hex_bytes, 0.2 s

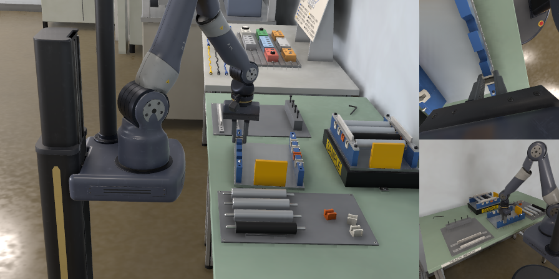R 122 707 1638, 0 100 0, -100 0 5, 22. Base. Camera 756, 2 40 92, 100 -4 0

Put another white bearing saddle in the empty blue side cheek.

8017FE809800800800A94800800800
